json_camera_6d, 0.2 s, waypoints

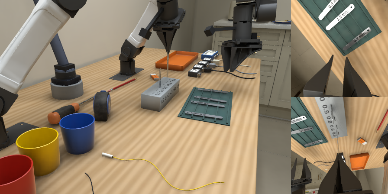R 70 -147 722, 20 66 72, -90 -16 40, 0. L 271 -93 757, 1 99 16, -29 -15 95, 28. Camera 292, 1 -92 -38
{"right": {"position": [0.070, -0.147, 0.722], "rotation": [-0.376, 0.735, -0.565, -0.904, -0.158, 0.397], "gripper": 0.000}, "left": {"position": [0.271, -0.093, 0.757], "rotation": [-0.958, 0.060, -0.281, -0.286, -0.149, 0.946], "gripper": 0.028}}

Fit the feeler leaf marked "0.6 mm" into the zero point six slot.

{"right": {"position": [0.070, -0.143, 0.724], "rotation": [-0.380, 0.731, -0.567, -0.904, -0.163, 0.396], "gripper": 0.000}, "left": {"position": [0.271, -0.093, 0.757], "rotation": [-0.958, 0.060, -0.280, -0.286, -0.148, 0.947], "gripper": 0.028}}
